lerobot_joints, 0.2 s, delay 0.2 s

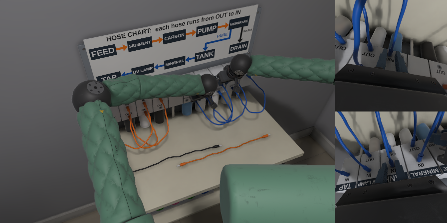R joints 112 55 -114 108 -105 61 -125, 855 -310 1002, 51 3 -86, -6 100 0, 23. L joints 107 9 -113 93 -107 66 -84, 843 -168 940, 51 -1 -86, -8 100 -5, 23. Torso joints 597. Camera -40 217 1827, 68 -18 -71, -28 -96 -3
{"right_j1.pos": 112.2, "right_j2.pos": 55.2, "right_j3.pos": -113.7, "right_j4.pos": 108.4, "right_j5.pos": -105.4, "right_j6.pos": 60.9, "right_j7.pos": -125.0, "right_grip.pos": 20, "left_j1.pos": 106.8, "left_j2.pos": 8.9, "left_j3.pos": -112.6, "left_j4.pos": 93.0, "left_j5.pos": -106.7, "left_j6.pos": 66.2, "left_j7.pos": -84.1, "left_grip.pos": 20, "t1.pos": 597.0}

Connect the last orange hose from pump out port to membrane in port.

{"right_j1.pos": 115.4, "right_j2.pos": 58.9, "right_j3.pos": -114.9, "right_j4.pos": 114.8, "right_j5.pos": -108.5, "right_j6.pos": 69.2, "right_j7.pos": -109.7, "right_grip.pos": 20, "left_j1.pos": 109.0, "left_j2.pos": 9.1, "left_j3.pos": -113.2, "left_j4.pos": 97.5, "left_j5.pos": -105.8, "left_j6.pos": 74.4, "left_j7.pos": -68.8, "left_grip.pos": 20, "t1.pos": 596.6}
